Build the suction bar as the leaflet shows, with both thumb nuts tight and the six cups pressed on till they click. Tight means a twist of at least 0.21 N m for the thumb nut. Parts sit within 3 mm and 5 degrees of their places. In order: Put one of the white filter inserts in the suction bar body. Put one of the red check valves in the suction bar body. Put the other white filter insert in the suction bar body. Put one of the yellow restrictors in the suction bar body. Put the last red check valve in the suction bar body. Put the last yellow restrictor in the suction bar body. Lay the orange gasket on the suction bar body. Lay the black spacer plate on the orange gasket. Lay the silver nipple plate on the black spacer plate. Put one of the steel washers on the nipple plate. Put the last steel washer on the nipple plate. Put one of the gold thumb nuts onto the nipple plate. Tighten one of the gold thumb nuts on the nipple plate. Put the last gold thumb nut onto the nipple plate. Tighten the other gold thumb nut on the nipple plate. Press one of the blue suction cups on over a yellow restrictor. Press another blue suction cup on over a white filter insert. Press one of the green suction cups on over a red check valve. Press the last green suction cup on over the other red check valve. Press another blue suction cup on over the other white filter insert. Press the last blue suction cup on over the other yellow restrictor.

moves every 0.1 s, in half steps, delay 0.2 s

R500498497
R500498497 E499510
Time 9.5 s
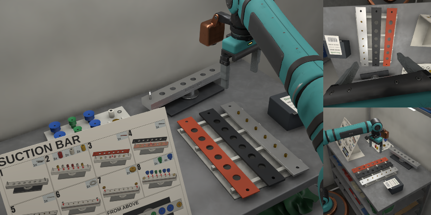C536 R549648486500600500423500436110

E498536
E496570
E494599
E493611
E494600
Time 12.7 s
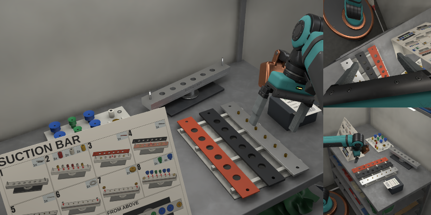C536 R563655435462590479411458482110

hold
R502498498500500500500
R500498498
hold
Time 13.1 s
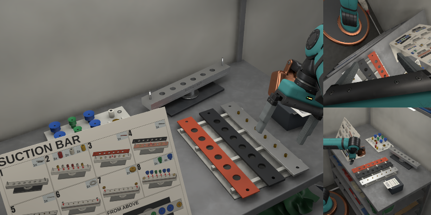C536 R564655432459588477412455487110

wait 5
R502498498
R504498499
hold
hold
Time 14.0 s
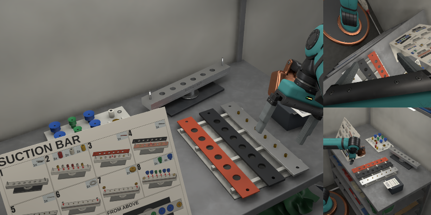C536 R564655432459588478412455486110

hold
B501499500
B508495500
B520489500
B530483500
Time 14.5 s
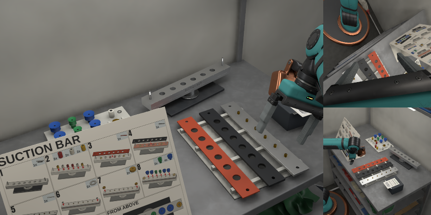C536 R564655432459588478412455486110

B530483500
B519488500
hold
hold
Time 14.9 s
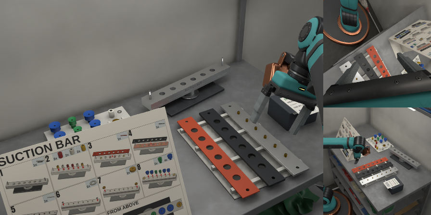C536 R562655444459588477412455487110

hold
hold
hold
hold
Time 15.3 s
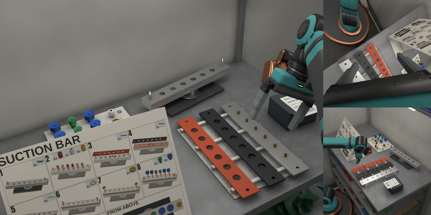C536 R562655444459588478412455486110

hold
R478508515503500496500
R452518533503502494500
R421532557506502489500
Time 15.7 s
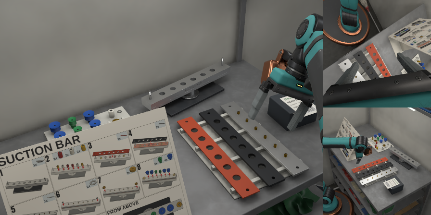C536 R562655445459588478411456486110

R402540572506502487460
R389544582508502485460
R384546586508502485460
R382546585510504485460
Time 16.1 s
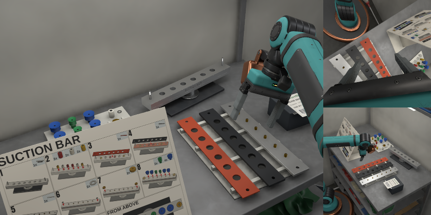C536 R547661456466592481408463486076

R382548585510504485468
R382546583510504485500
R380546585508502485500
R382546585508502485500
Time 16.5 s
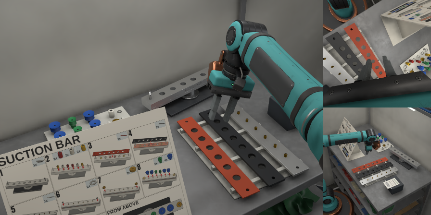C536 R528669470474596486405472486032

R380548585508502485500
R382548585510504485500
R382546584510504485500
R383546584510504485500
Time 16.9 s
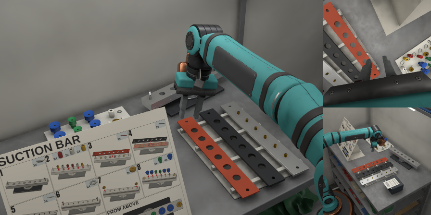C536 R508677484483598490403482486032

R381546584510502485500
R381546587508502485500
R383546585508502487500
R388546582508504487500
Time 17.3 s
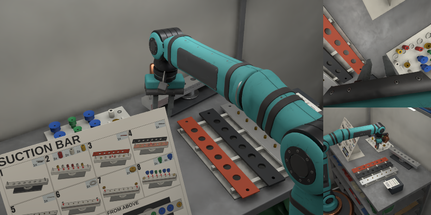C536 R489685498492600495401491486032

R397548573508502487500
R427554551507502491500
R458558527
R487542508
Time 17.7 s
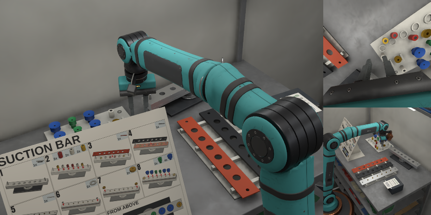C536 R471693511500600499401499488032

hold
hold
hold
hold
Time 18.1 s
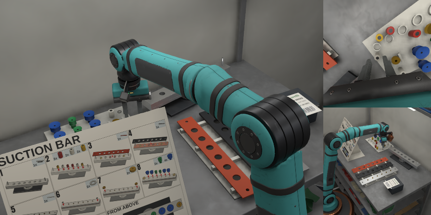C536 R470699512500600500401500488032

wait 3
R500520500
R500538500
R502540500
hold
R502504498500500500500
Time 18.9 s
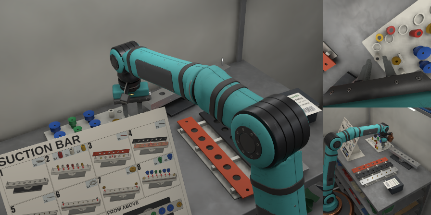C536 R470703513500600500401500488032

hold
hold
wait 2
R500498498500500500468
hold
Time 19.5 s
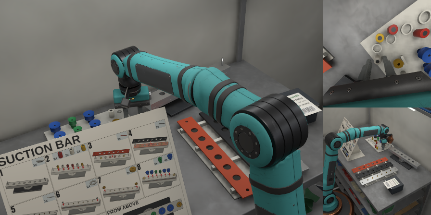C536 R470705513500600500401500488032

hold
hold
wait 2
R502466498
R502434500
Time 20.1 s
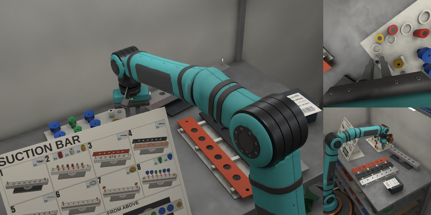C536 R470705513500600500401500488018

R511398507
R522386519
R549388544
R572400569
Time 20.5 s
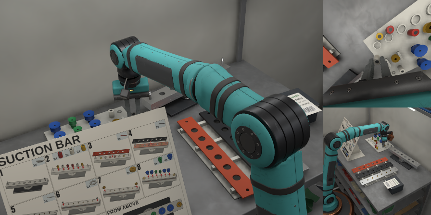C536 R471692514500600500401500488018

R593428594500498500500
R606454609
R613476617
R612488617500498498500
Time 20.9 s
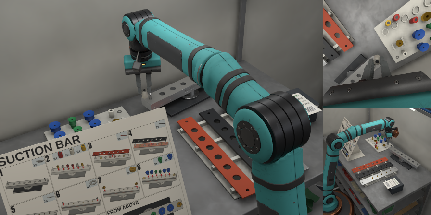C536 R484678527499600500401499487018

R598508601
R576528581
R546552547
R523562521
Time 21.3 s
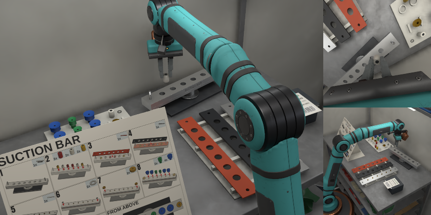C536 R501679545500600499401500487018

R506548503
R502524498
hold
hold
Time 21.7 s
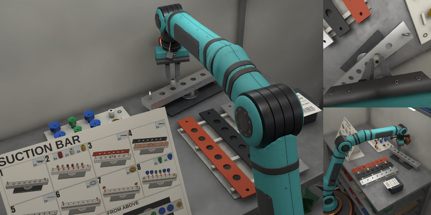C536 R504687548500600500401500487018

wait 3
R498496498
R497496495
hold
R499496496
hold
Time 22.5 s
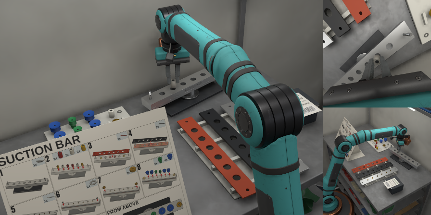C536 R503687548500600500401500487018

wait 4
R498500498
R498504500
R498508500
R498510500
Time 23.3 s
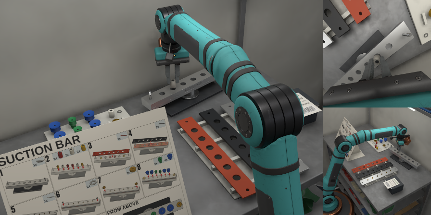C536 R503688548500600500401500487018

R498510498
R501512496
R501512496
R501512496
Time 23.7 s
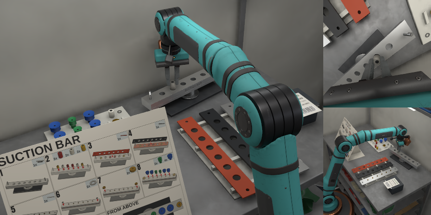C536 R503690548500600500401500487018

R500512498
R500512498
R500512498
hold
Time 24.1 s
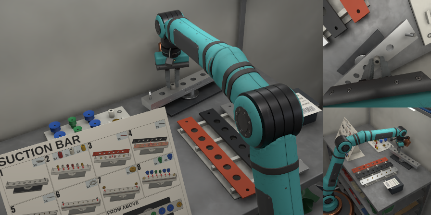C536 R503693548500600500401500487018

hold
hold
R498498498500500500513
hold
hold
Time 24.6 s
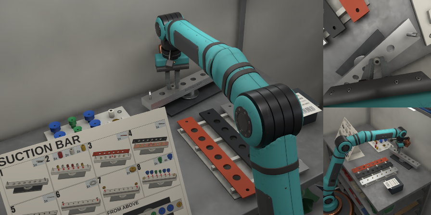C536 R503694548500600500401500487018

hold
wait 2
R501470496
R497442494
R480420481
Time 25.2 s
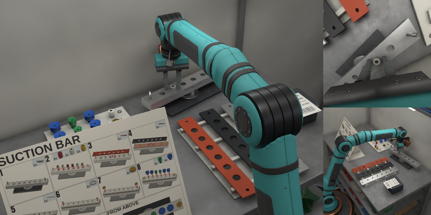C536 R503694548500600500401500487031

R458424464
R427450442
R404480422
R387502410
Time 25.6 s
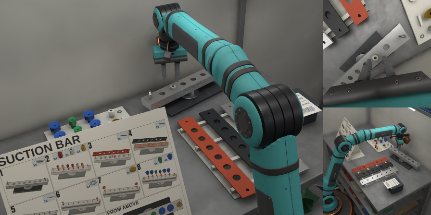C536 R499683545500600500401500487031

R382512405
R382514403
R384516404500502502500
R384520402
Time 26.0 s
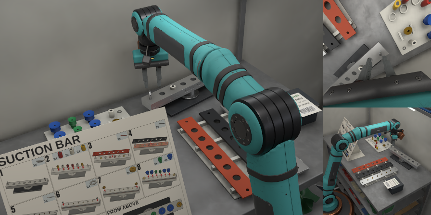C536 R481683531501600500401501486031

R386524402
R388528399
R392530401
R397534404
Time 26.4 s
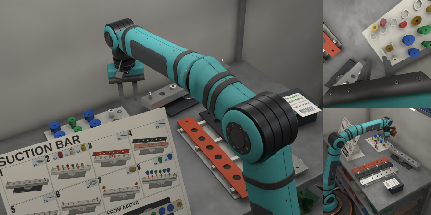C536 R462686516500600500401500487031

R406538413500502500500
R433546437
R464552463
R488540486500500502500
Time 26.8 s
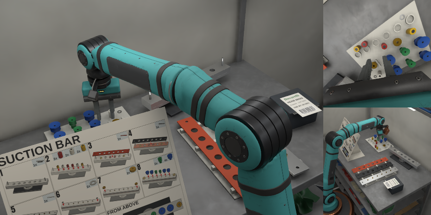C536 R445693500501600500401501488031

hold
hold
hold
hold
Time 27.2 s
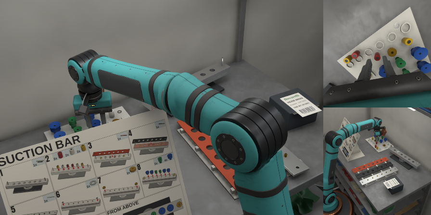C536 R442699497500600500401500488031

hold
hold
R504498500
hold
R504498500
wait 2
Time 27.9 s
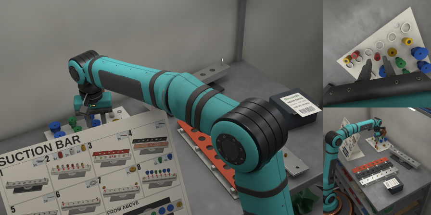C536 R442699498500600500401500488031

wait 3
R502518500
R502536500
R502538500
hold
hold
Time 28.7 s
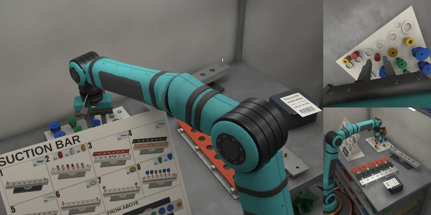C536 R442703498500600500401500488031

hold
R502498498500500500468
hold
hold
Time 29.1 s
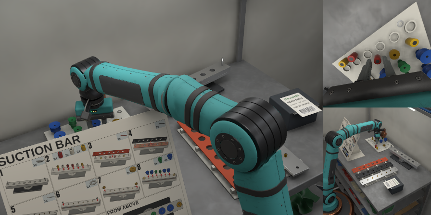C536 R442704498500600500401500488031

hold
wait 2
R500466498
R504436500
R517406512
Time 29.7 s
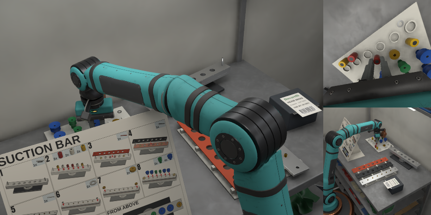C536 R442704498500600500401500488018

R537398527
R570412553
R597432576
R618450591
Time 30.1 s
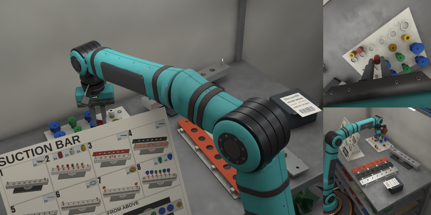C536 R447689501500600500401500488018

R625458598
R627462600
R627466600
R627472602
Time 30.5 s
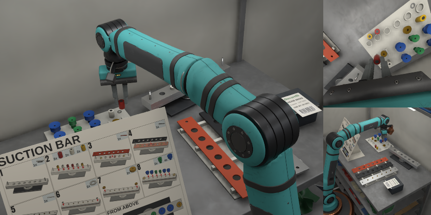C536 R466681517499600500401499488018

R629478602
R629482602502498498500
R629486602
R624490602
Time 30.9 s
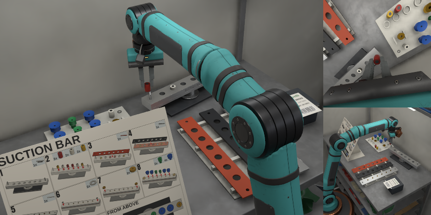C536 R487677534499600500401499488018

R620496598
R602514582
R579534563
R546554536
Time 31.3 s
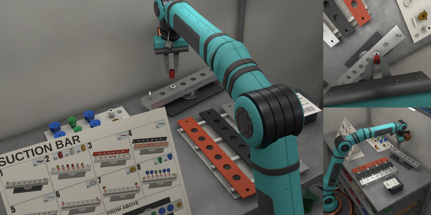C536 R507677551500600500401500487018

R522562517
R506548503
R500524498500500500500
hold
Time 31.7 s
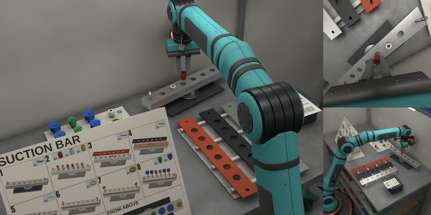C536 R513687556500600500401500487018

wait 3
R499496496
hold
R499496494
hold
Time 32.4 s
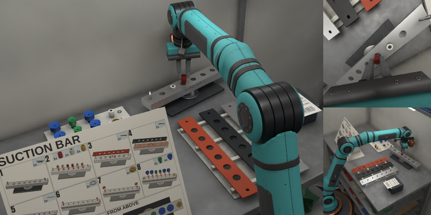C536 R513687556500600500401500487018

hold
hold
hold
hold
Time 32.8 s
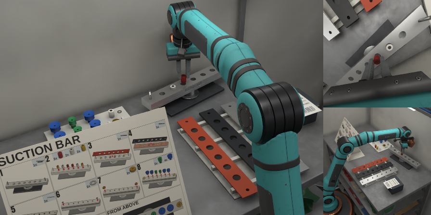C536 R513687555500600500401500487018

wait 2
R498500498
R498504500
R496508499
R498510498
R499512496
R501512496
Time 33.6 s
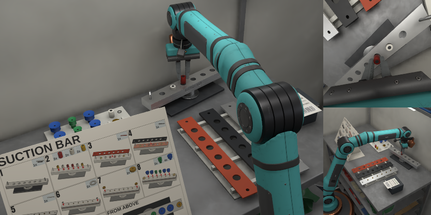C536 R513689556500600500401500487018

R500512498
R500512498
R500512498
R498512498
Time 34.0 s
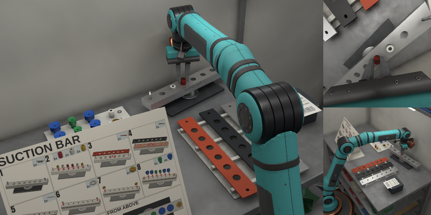C536 R513691556500600500401500487018

R498510498
hold
hold
R500498498500500500513
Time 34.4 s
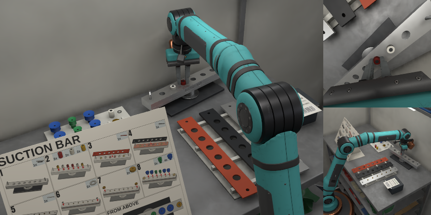C536 R513693556500600500401500487018

hold
R501498496
hold
hold
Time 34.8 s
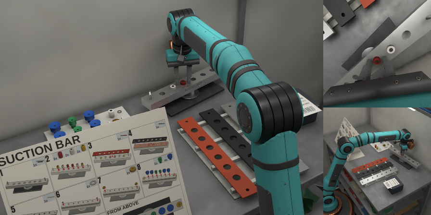C536 R513694556500600500401500487031

hold
R500492498
R500468498
R497442496
R482422486502508500500
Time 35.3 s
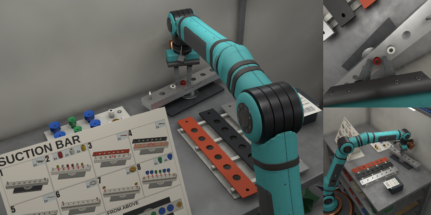C536 R513693556500600500401500487031

R461422473502516500500
R429444451500532500500
R402470434500544500500
R380492417500554500500
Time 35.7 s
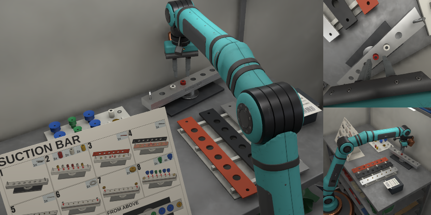C536 R509682553500600501400500492031

R367500412500560500500
R359506413500560500500
R354516423500558500500
R350532440500552500500
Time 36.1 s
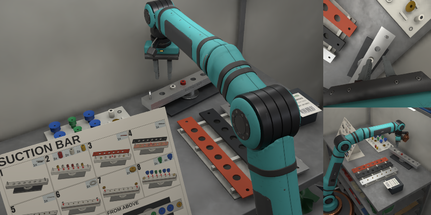C536 R490680541500600501403500522031

R348544458501546502500
R351554474499540503500
R363560483499534503500
R401568488498524501500
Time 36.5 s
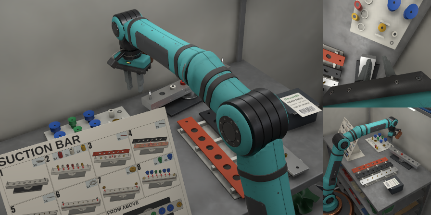C536 R465686531501600501413500550031

R442566494
R478548497
hold
hold
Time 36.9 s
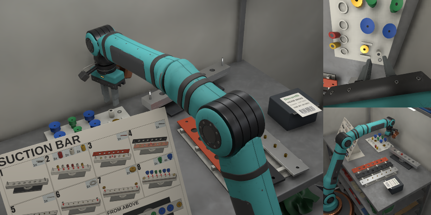C536 R449697530501600500421500561031

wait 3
R502498499
R503498500
hold
hold
